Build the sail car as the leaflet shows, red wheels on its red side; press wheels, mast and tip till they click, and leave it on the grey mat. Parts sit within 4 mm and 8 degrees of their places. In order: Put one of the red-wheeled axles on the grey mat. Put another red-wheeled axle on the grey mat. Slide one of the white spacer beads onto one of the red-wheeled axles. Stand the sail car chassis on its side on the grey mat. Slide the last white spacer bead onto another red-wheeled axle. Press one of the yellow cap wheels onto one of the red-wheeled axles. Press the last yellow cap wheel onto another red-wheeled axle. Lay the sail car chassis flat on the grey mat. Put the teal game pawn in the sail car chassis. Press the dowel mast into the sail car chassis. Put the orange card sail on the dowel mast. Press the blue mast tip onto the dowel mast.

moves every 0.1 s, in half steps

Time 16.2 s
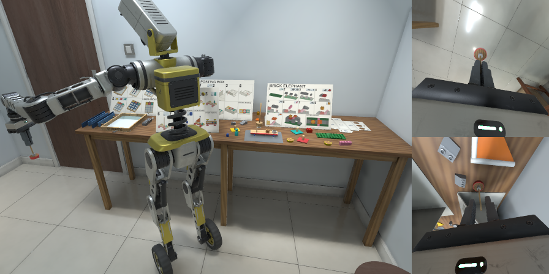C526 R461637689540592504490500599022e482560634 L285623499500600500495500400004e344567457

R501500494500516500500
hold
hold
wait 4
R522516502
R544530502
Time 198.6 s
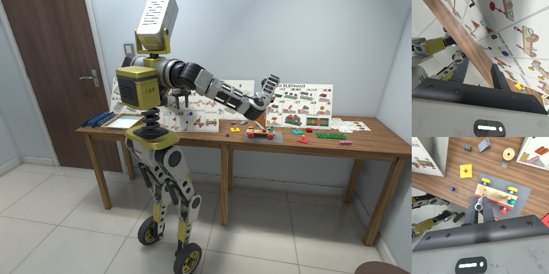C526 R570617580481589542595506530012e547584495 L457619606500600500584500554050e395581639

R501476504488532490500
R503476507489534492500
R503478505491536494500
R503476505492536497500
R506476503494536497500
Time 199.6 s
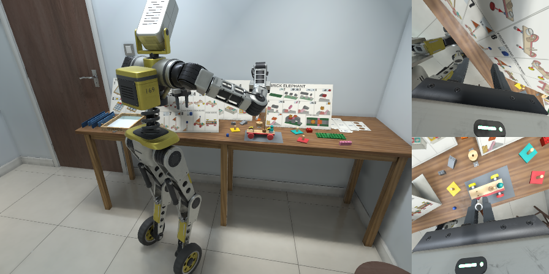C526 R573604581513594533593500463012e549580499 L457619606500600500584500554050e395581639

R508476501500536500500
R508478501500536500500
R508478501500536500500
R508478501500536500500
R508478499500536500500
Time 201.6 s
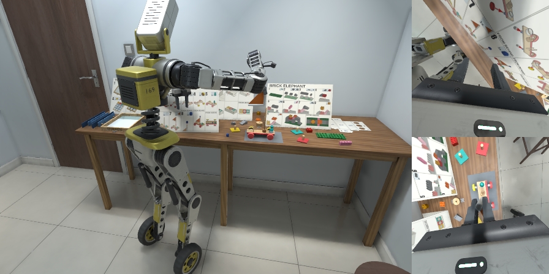C526 R581593584534594494484500401012e552561518 L457619606500600500584500554050e395581639

R502498500500518500500
hold
R500500500500502500500
hold
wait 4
R508502499
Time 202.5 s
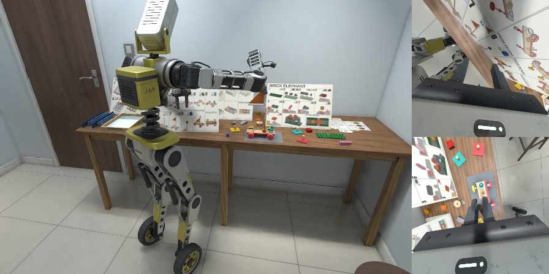C526 R582593584534594492478500402012e552560519 L457619606500600500584500554050e395581639

R517506497500502500500
R517508497
R511508498
R506508499
R502510500
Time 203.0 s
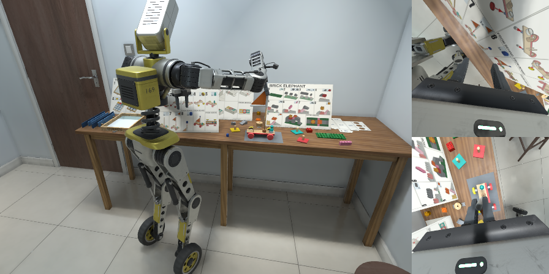C526 R585595583534594492477500403012e552560519 L457619606500600500584500554050e395581639

R500510500
R500508500
R500508500
R500508500
hold
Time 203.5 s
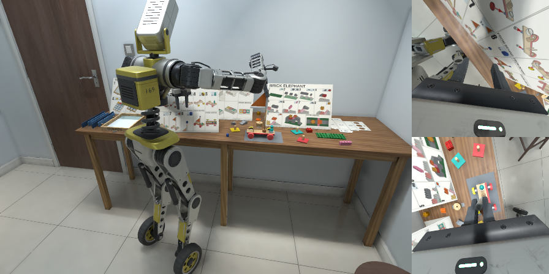C526 R585597583534594492477500403012e552561519 L457619606500600500584500554050e395581639

hold
hold
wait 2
R500518500
R500534500
R500542500
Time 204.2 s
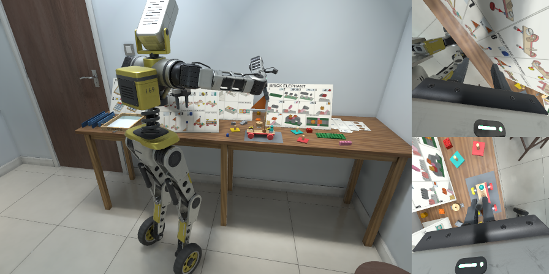C526 R585602583534594492477500403012e551563519 L457619606500600500584500554050e395581639

R500542500
R500542500
R500542500
R500542500
R500542500
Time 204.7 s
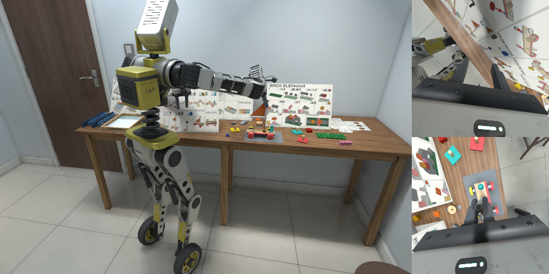C526 R585614583534594491477500403012e550568518 L457619606500600500584500554050e395581639

R500540502
R498540502
R500536500
R500530498
R500516500502500500500
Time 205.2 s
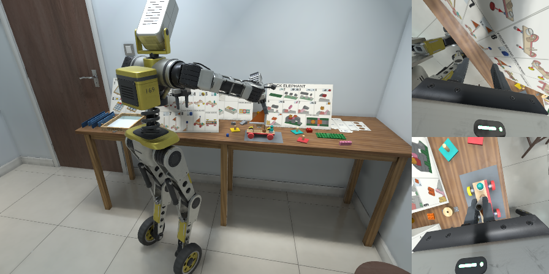C526 R585623583534594492477500403012e549572518 L457619606500600500584500554050e395581639

R500506500
hold
hold
hold
R500510500
R500520500
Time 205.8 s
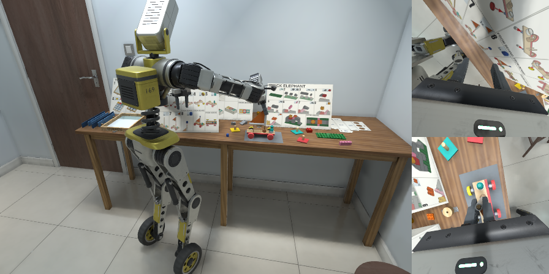C526 R585625583534594492477500403012e549572518 L457619606500600500584500554050e395581639

R500526500
R500524500
R500522500
R500520500
R500514500
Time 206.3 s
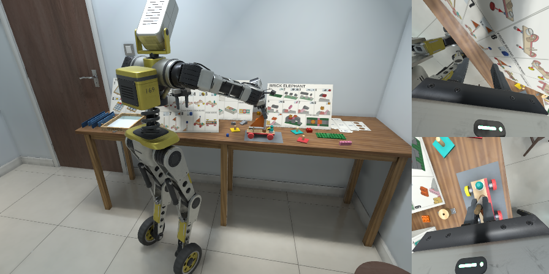C526 R585631583534594492477500403012e548575518 L457619606500600500584500554050e395581639

hold
hold
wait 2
R500504500500500500519
hold
hold
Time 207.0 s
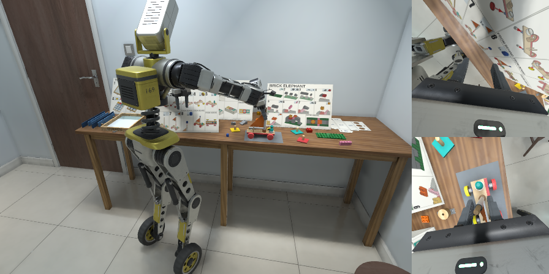C526 R585632583534594492477500403031e548575518 L457619606500600500584500554050e395581639

hold
R491482502
R474452507
R457428510
R444424508501502504500
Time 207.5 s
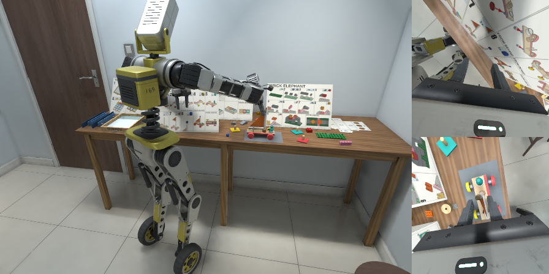C526 R580623585534594492477500403031e549573518 L457619606500600500584500554050e395581639

R426444507502506509500
R406478505504508513500
R396508503505510515500
R396532501507512518500
R402550502507514520500
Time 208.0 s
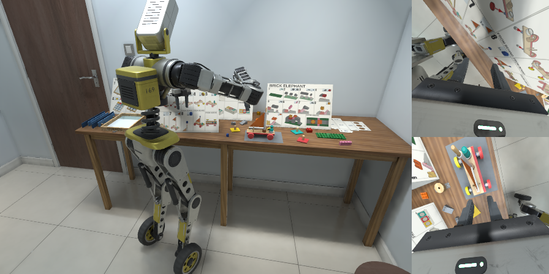C526 R555618586523597495469502405031e548576517 L457619606500600500584500554050e395581639

R412566502507514520500
R422578502507512520500
R429584501505512517500
R435584502505512517500
R438582503505510515500
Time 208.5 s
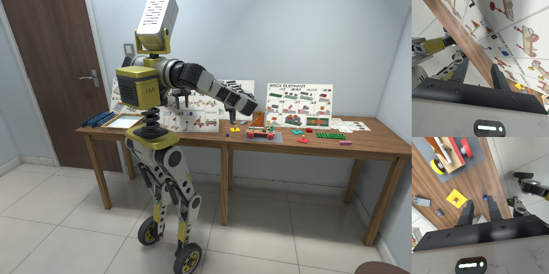C526 R534639586505600498458501409031e542588516 L457619606500600500584500554050e395581639

R455572502504508511500
R478554500
R494534499502500502500
R500514500
hold
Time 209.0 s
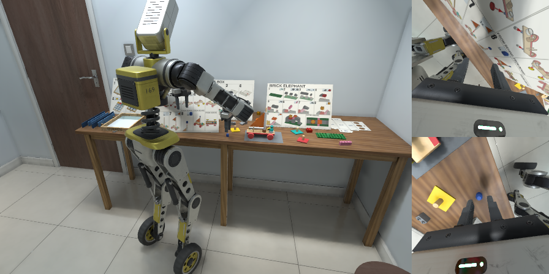C526 R527652586500600500455500411031e538594515 L457619606500600500584500554050e395581639

hold
hold
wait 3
R499522504
R497544508
R495546505
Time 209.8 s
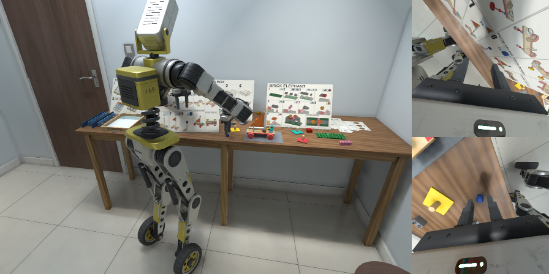C526 R527657587500600500455500411031e537595515 L457619606500600500584500554050e395581639

R498536502
R500520500
hold
hold
R500500500500500500469
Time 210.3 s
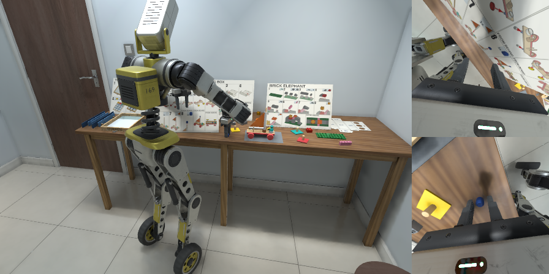C526 R527661587500600500455500411031e535597516 L457619606500600500584500554050e395581639

hold
hold
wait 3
R502464498e514484499
R505428497500502500500
R517410487500506500500
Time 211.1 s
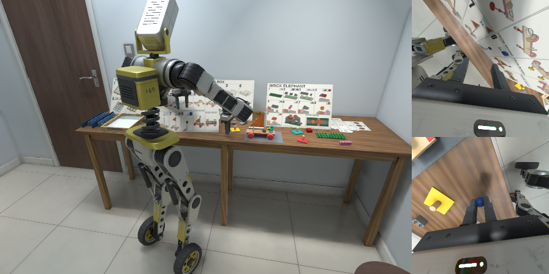C526 R528653587500600501454501411017e538594515 L457619606500600500584500554050e395581639

R527410476500510500500
R539414465500514500500
R549422456498518502500
R560428460498520502500
R569430470500522500500
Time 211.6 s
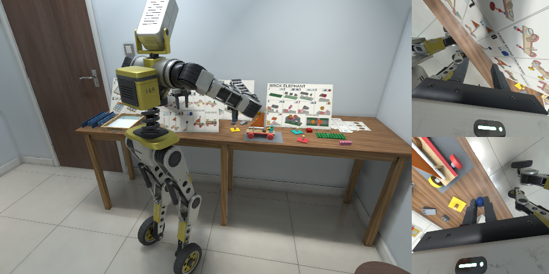C526 R539631578500600500442500418017e546585506 L457619606500600500584500554050e395581639

R577434482500522500500
R582438495500522500500
R586444510500520500500
R588448518498520500500
R587452524498520500500
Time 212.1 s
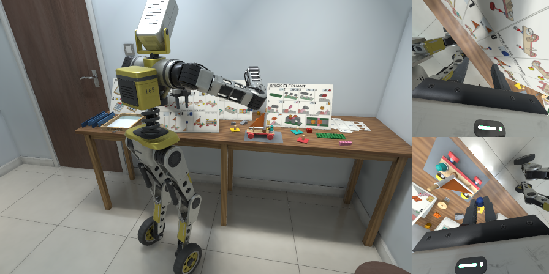C526 R562614578499600500427499432017e550575508 L457619606500600500584500554050e395581639

R587452526500520498500
R587454526500520498500
R579462523500518498500
R554488516500512498500
R527512507500506498500
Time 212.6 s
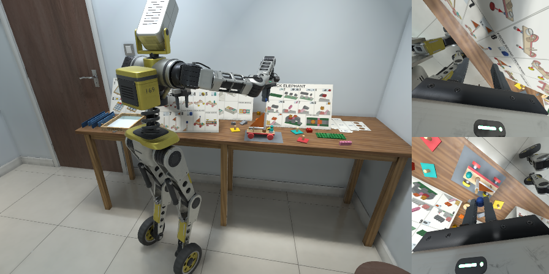C526 R582604584499600500417499445017e550565521 L457619606500600500584500554050e395581639

R510516502
hold
hold
R500502500
hold
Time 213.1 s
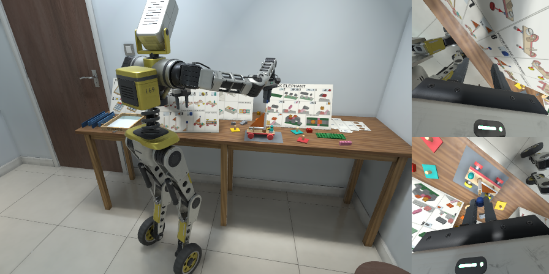C526 R583606584500600500416500446017e550566522 L457619606500600500584500554050e395581639

hold
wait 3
R500518502
R502536502
R502536500
R500522500
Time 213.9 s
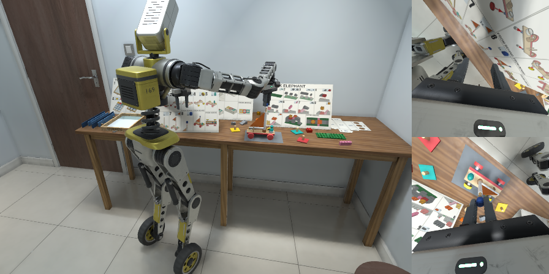C526 R584612584499600500416500446017e549568522 L457619606500600500584500554050e395581639

R500516500
R500512500
R500510500
hold
hold
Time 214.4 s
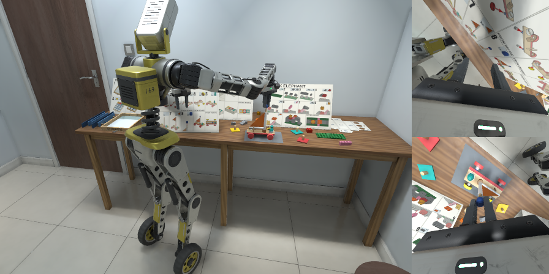C526 R584613584500600500416500446017e549569522 L457619606500600500584500554050e395581639

R500506500
R500490500
R498474500
R498462500
R498464500
R500480500
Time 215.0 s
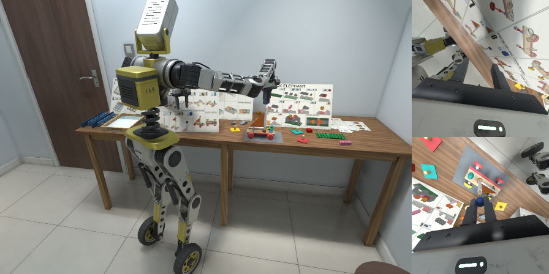C526 R583607584500600500416500446017e550566522 L457619606500600500584500554050e395581639

R502494500
hold
R500500500
hold
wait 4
R500520498
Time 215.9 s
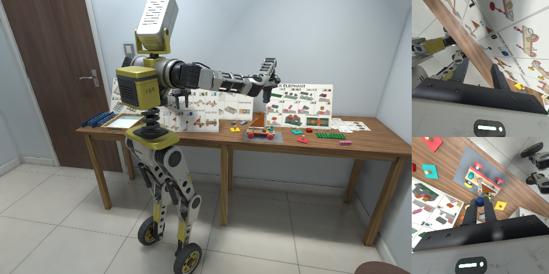C526 R583606584500600500416500446017e550565522 L457619606500600500584500554050e395581639

R502536498
R502534498
R502522500
R500516500
R500514500
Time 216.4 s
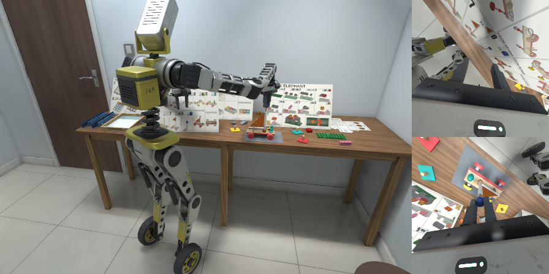C526 R584613584499600500416500446017e549568521 L457619606500600500584500554050e395581639

R500508500
hold
hold
R500512500
R500518500
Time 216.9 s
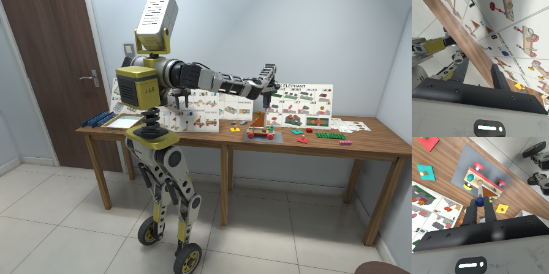C526 R584614584500600500416500446017e549569521 L457619606500600500584500554050e395581639

R500522500
R500528498
R500532498
R500530498
R498530498
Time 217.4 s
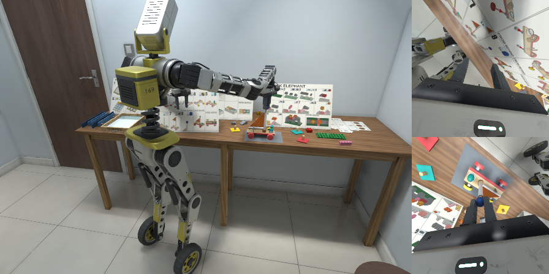C526 R584616584500600501416501446017e549570521 L457619606500600500584500554050e395581639

hold
hold
hold
hold
hold
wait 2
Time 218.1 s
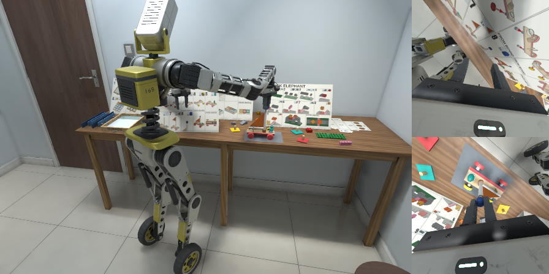C526 R584616584501600501416501446017e549570521 L457619606500600500584500554050e395581639

R500522498
R500512498
R498504498
R498498498
R500496500
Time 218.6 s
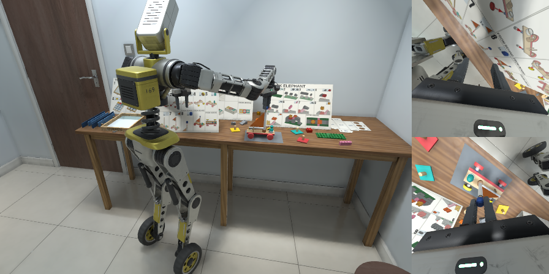C526 R584616584500600500416500446017e549570521 L457619606500600500584500554050e395581639

R500496500
hold
hold
hold
hold
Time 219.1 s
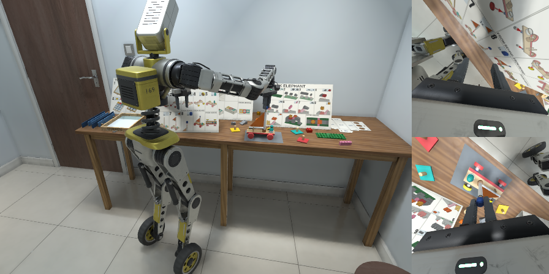C526 R584615584500600500416500446017e549569521 L457619606500600500584500554050e395581639

hold
hold
hold
hold
R500502500
R500506500
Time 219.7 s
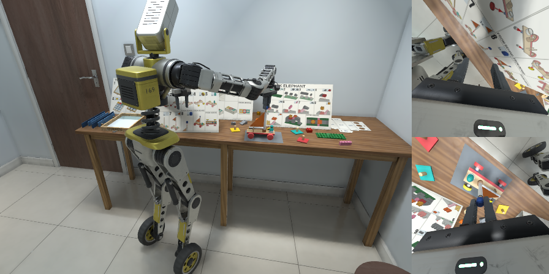C526 R584616584500600500416500446017e549569521 L457619606500600500584500554050e395581639

hold
hold
hold
hold
hold
R500502500500500500516
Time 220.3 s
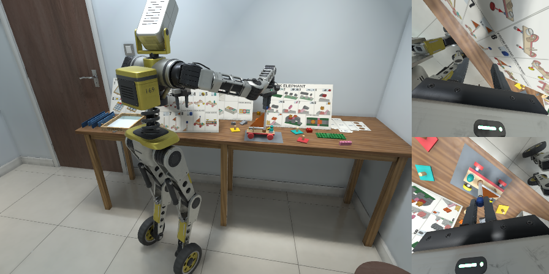C526 R584616584500600500416500446017e549569521 L457619606500600500584500554050e395581639

hold
hold
hold
R498484498
R497454495
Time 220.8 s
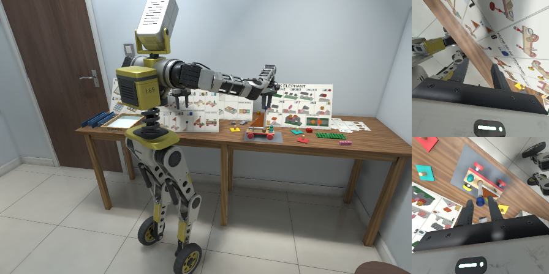C526 R583614583500600500416500445033e549569521 L457619606500600500584500554050e395581639

R483442481
R459456456
R443476436500500500500e516502412
R438482429e516486403
R436484429e509484410
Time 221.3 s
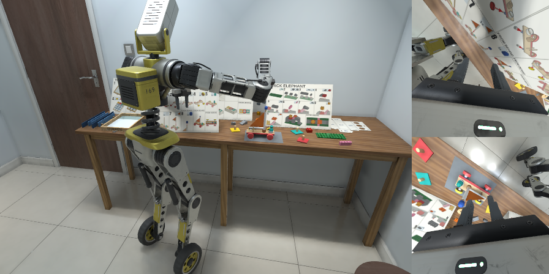C526 R571604569501600501416501446033e553567504 L457619606500600500584500554050e395581639

R439486434
R449488446
R464492463
R480496478
hold
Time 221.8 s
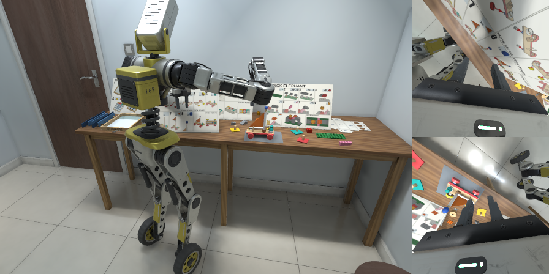C526 R561601558500600501416501446033e553565489 L457619606500600500584500554050e395581639

R498500500
hold
hold
hold
hold
